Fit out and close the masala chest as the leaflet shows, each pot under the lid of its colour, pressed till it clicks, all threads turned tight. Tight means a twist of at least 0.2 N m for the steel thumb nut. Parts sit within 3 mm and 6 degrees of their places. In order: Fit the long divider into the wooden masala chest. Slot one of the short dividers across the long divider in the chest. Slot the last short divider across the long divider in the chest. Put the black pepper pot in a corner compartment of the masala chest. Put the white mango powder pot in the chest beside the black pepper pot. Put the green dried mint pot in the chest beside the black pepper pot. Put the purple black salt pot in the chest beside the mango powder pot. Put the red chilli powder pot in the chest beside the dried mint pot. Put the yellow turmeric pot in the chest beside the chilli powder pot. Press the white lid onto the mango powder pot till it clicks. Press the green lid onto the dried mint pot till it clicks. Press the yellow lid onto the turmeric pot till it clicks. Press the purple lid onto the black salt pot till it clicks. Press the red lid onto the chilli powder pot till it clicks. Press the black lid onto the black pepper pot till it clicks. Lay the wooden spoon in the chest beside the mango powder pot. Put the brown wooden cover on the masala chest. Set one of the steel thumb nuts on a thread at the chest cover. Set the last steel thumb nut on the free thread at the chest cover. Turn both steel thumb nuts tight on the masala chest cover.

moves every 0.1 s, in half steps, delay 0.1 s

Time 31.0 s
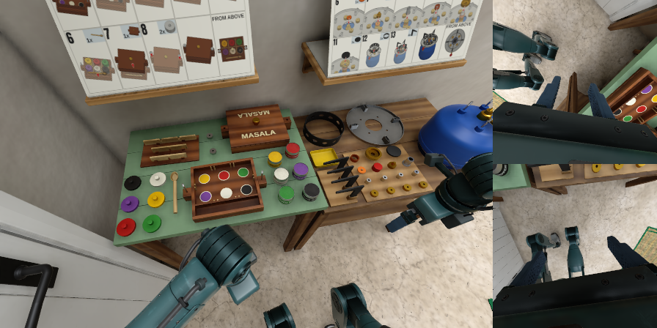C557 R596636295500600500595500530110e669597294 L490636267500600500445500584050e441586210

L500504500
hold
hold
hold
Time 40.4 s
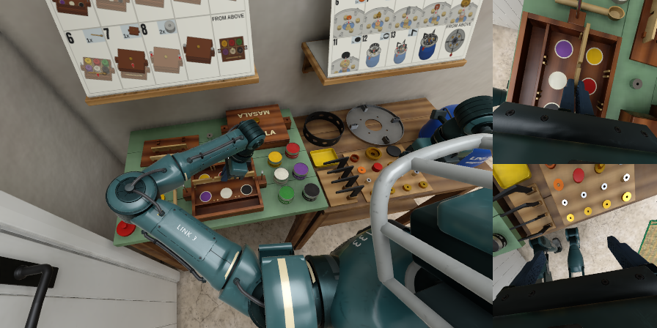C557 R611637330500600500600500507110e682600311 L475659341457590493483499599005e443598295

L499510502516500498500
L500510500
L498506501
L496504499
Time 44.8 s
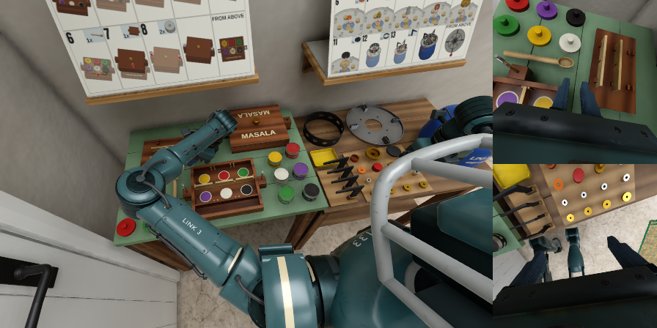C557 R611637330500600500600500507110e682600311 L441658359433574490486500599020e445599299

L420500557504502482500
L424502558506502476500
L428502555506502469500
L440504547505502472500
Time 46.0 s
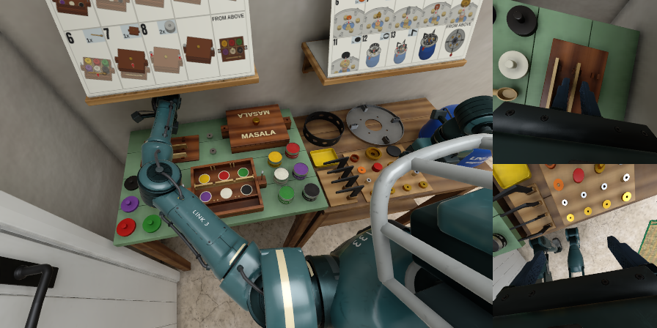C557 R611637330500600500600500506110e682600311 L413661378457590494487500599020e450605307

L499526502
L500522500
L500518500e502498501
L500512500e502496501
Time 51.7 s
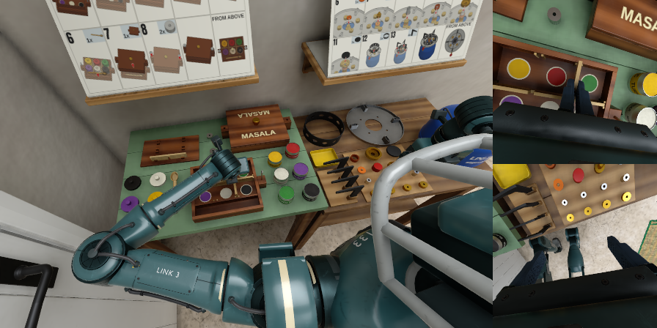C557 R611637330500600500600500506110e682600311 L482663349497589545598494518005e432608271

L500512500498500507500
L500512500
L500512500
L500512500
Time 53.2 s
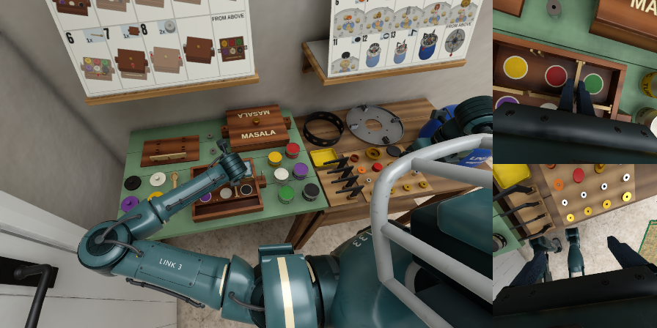C557 R611637330500600500600500506110e682600311 L482667349492590543598500518012e433608274

hold
hold
L500492500
L500478500498500501500
L487462506500492500500
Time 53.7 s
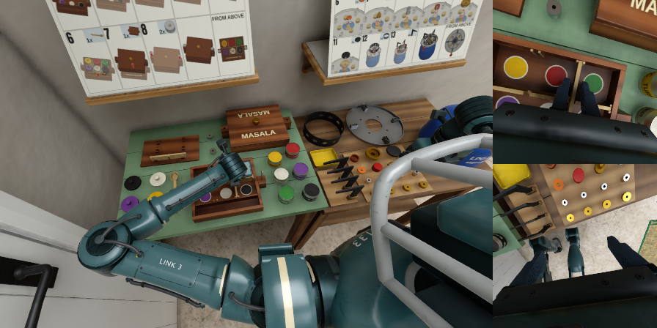C557 R611637330500600500600500506110e682600311 L482667349492590543598500518020e433608274

L467448515506480500500
L437456527512462505500
L411484539517444508500
L394502545517434508500
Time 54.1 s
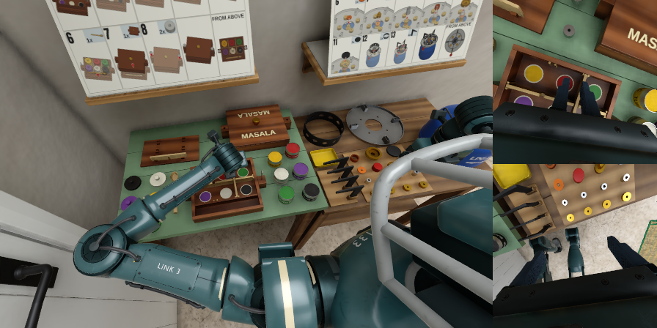C557 R611637330500600500600500507110e682600311 L475658352484588545594500533020e433607273

L387506541513432509500e506492523
L388504537508430508500e512484536
L387502533503428505500
L387502526499428498500
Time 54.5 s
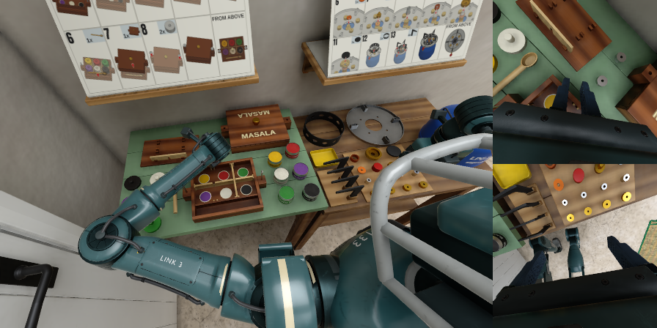C557 R611637330500600500600500507110e682600311 L451658361457582538566500575020e434605278

L390500522496428493500
L395498518496430486500
L403496516497432482500
L420502511497444482500
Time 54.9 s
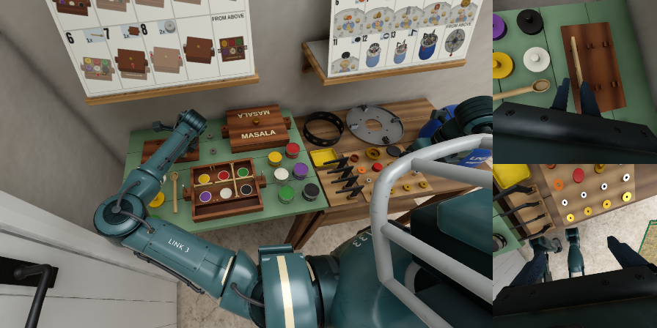C557 R611637330500600500600500506110e682600311 L427658366448585510518500598020e438604288

L448516508501462487500
L472518505502480493500
L490510503
hold
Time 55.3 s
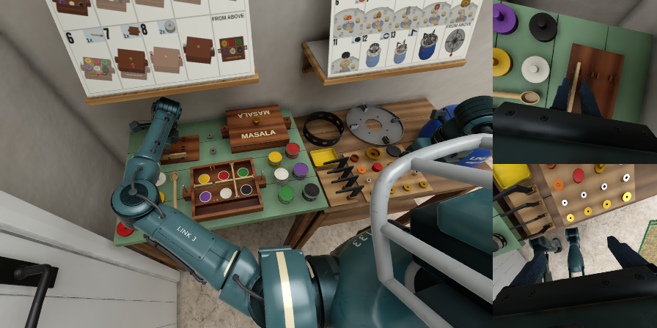C557 R611637330500600500600500507110e682600311 L415660367457590495487500599020e442605296

L500500500
hold
L498506501
L496514501
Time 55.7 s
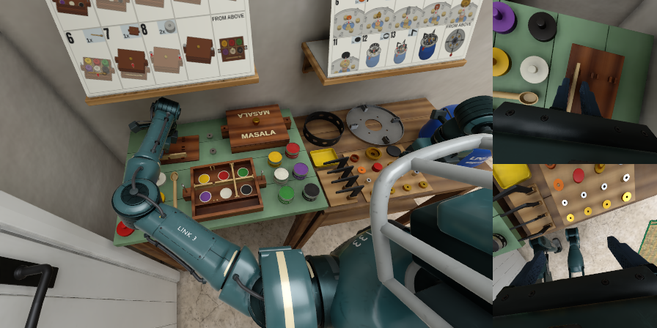C557 R611637330500600500600500506110e682600311 L415661368457590495487499599020e442605296

L496522501e502502506
L499526502e503500505
L500526500
L500522500
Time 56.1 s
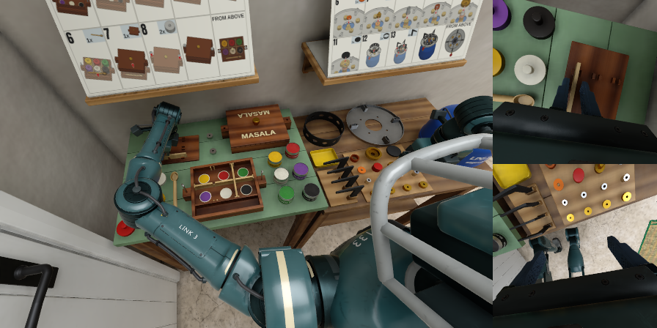C557 R611637330500600500600500506110e682600311 L414665368457590495487499599020e442605296

L500516500
hold
hold
L500500500500500500480
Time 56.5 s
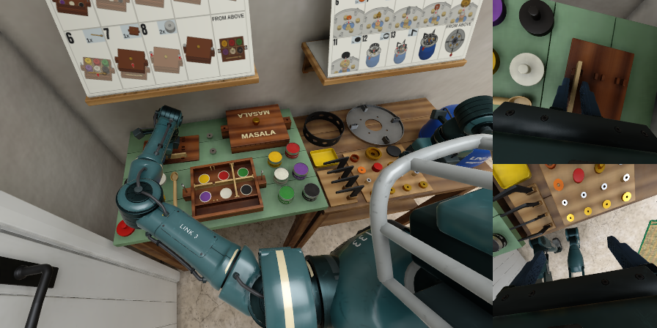C557 R611637330500600500600500506110e682600311 L414668368457590495487499599020e442607297

L500500500
hold
hold
hold
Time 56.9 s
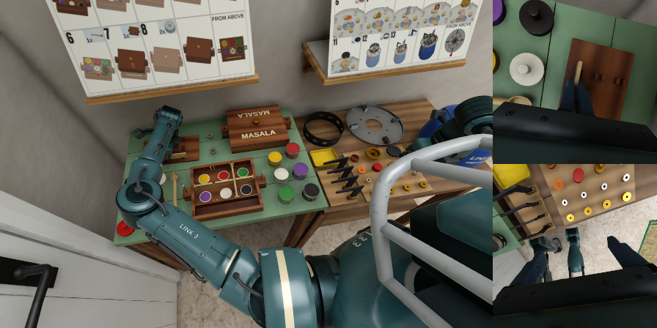C557 R611637330500600500600500507110e682600311 L414668368457590495487499599005e442607297

hold
L500488500
L502472499500502500500
L515456494500516500500
L531450485498532501500
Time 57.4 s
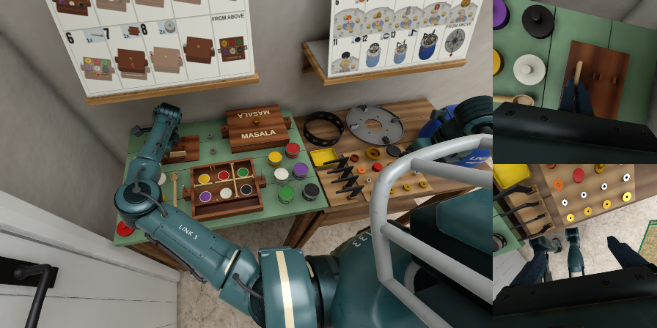C557 R611637330500600500600500506110e682600311 L415664368457590496489499599005e442606296

L544460480498546501500
L552476478500554500500
L558486476499556498500
L560490476499556498500
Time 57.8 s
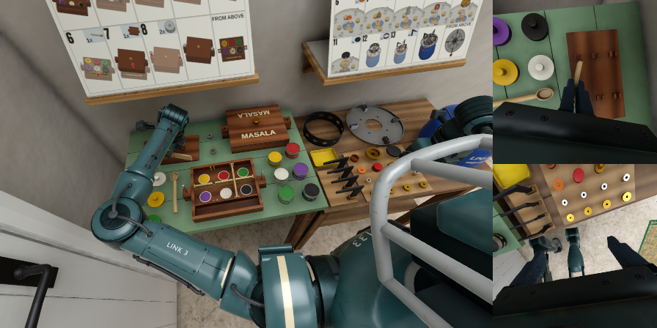C557 R611637330500600500600500507110e682600311 L425657363457590511525500597005e437604285

L564492475499558498500
L565492474500558500500
L567496472498558501500
L569498471498558501500
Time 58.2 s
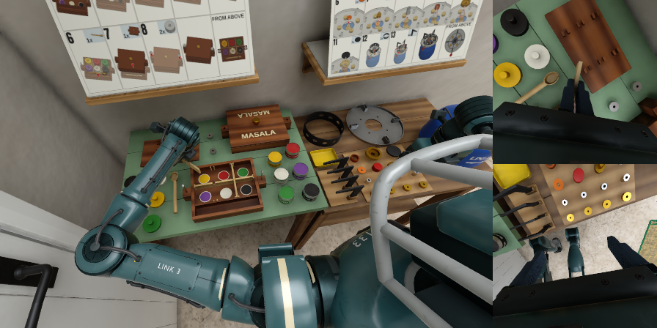C557 R611637330500600500600500506110e682600311 L439655358466590528564500577005e432607273

L570500469499558498500
L574502466499556498500
L577504465499556498500
L574508466500554500500
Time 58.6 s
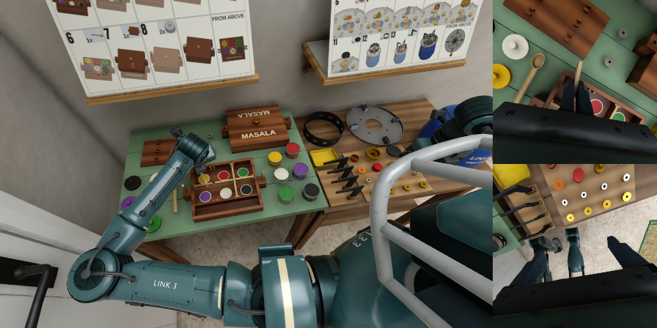C557 R611637330500600500600500506110e682600311 L455655351481590539590501543005e431611264

L553518475500540500500
L531524485498522499500
L515518494498510499500
hold
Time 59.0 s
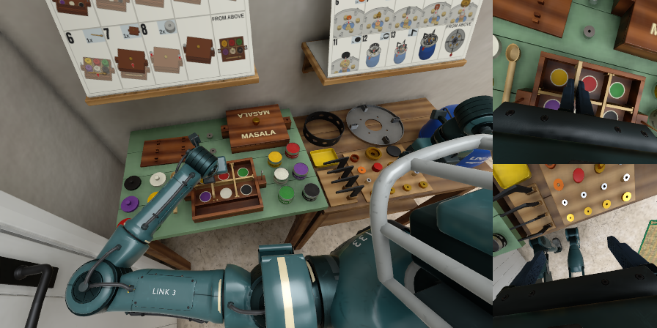C557 R611637330500600500600500506110e682600311 L465659346491590542598501519005e430614259

hold
hold
L498504501501498496500
L499508498499498488500
L501510498497500480500
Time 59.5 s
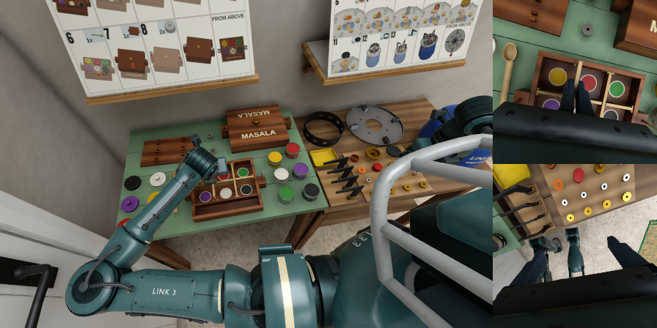C557 R611637330500600500600500506110e682600311 L465659346493590542598499519005e430614259

L501510498498500484500
L500508500498500494500
L499506502
L500504506
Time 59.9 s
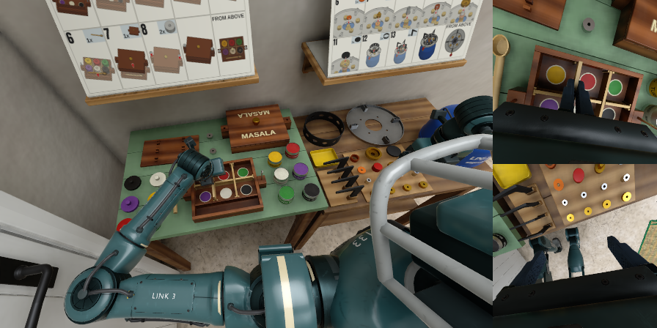C557 R611637330500600500600500507110e682600311 L465661346502591541598490519005e430615257

L499504504504500501500
L499504502511500501500
L498504501
L494502500
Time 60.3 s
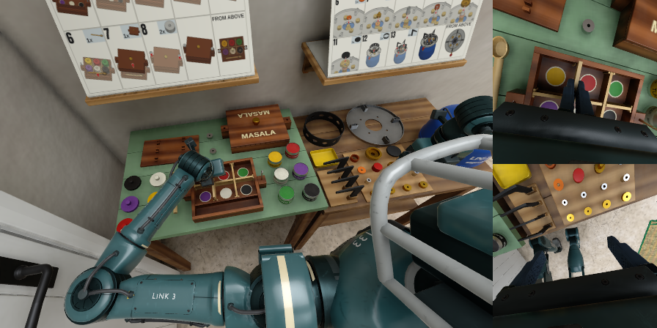C557 R611637330500600500600500507110e682600311 L465662346501590544598490518005e430615256

L492504500
L492504500
L494506500502498506500
L496508501499498513500
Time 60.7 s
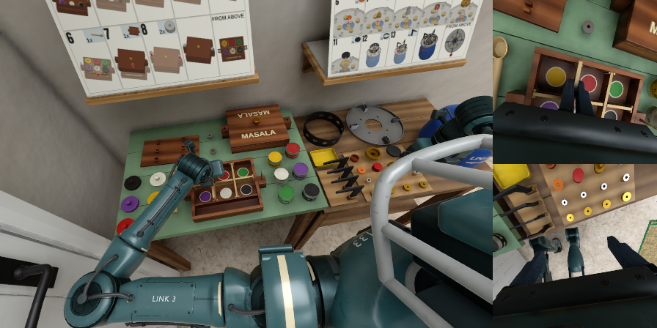C557 R611637330500600500600500506110e682600311 L465662346502589545598489518005e430616254

L500510500495500514500
L500512500495500514500
L502512499496500509500
L502512499
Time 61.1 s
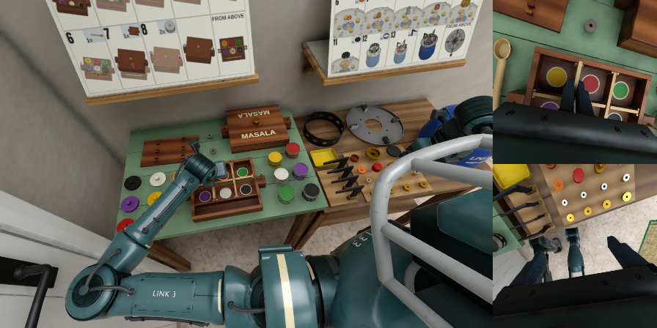C557 R611637330500600500600500506110e682600311 L464664346493590543598498519005e430615258

L500512500
L500512500
L499510498
L499510498
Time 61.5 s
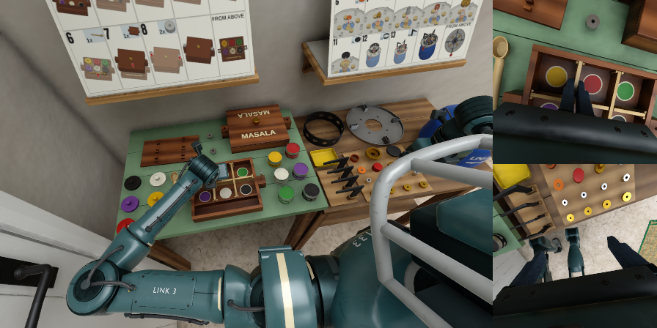C557 R611637330500600500600500507110e682600311 L465667346492590542598500519005e430615259

L500508500
hold
hold
L500502500498500501515
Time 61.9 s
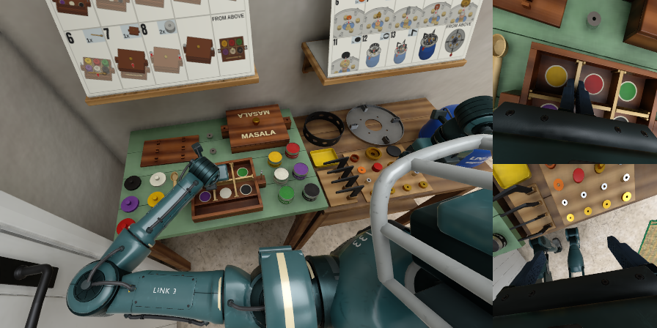C557 R611637330500600500600500507110e682600311 L465668346492590543598500519005e430615258

hold
L500502500500500500500
hold
L500498500
